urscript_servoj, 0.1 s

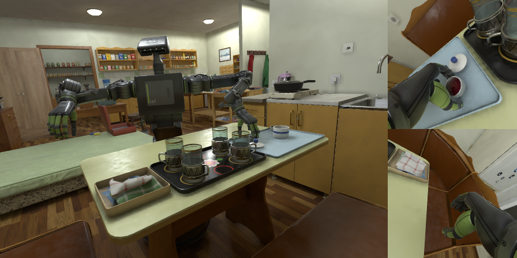R joints 70 69 -60 110 61 -66 37, 529 -323 155, 14 0 -99, 99 8 14, 60, tips 15 10 125, 21 84 125, 4 85 126, -12 84 122, -28 87 109. L joints 62 98 -82 130 41 -65 84, 356 443 28, -1 0 -100, -82 -57 1, 68, tips 15 -5 125, 24 -88 126, 6 -88 125, -10 -40 66, -21 -40 59. Torso joints 288. Base. Camera 1335 141 328, -97 4 -23, 5 100 -7
servoj([1.2244, 1.2066, -1.0387, 1.9219, 1.0657, -1.1594, 0.6375]) # right
rq_move(96) # right
set_thumb([0.015, 0.010, 0.125]) # right
set_index([0.021, 0.084, 0.125]) # right
set_middle([0.004, 0.085, 0.126]) # right
set_ring([-0.012, 0.084, 0.122]) # right
set_little([-0.028, 0.087, 0.109]) # right
servoj([1.0855, 1.7023, -1.4302, 2.2737, 0.7201, -1.1258, 1.4661]) # left
rq_move(75) # left
set_thumb([0.015, -0.005, 0.125]) # left
set_index([0.024, -0.088, 0.126]) # left
set_middle([0.006, -0.088, 0.125]) # left
set_ring([-0.010, -0.040, 0.066]) # left
set_little([-0.021, -0.040, 0.059]) # left
set_torso([0.288])
set_base([0.000, 0.000, 0.0000])

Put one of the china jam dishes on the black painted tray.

set_thumb([0.015, 0.009, 0.125]) # right
rq_move(96) # left
set_thumb([0.015, -0.009, 0.125]) # left
set_index([0.024, -0.084, 0.126]) # left
set_middle([0.007, -0.083, 0.125]) # left
set_little([-0.022, -0.040, 0.058]) # left
set_base([0.000, 0.000, 0.0001])
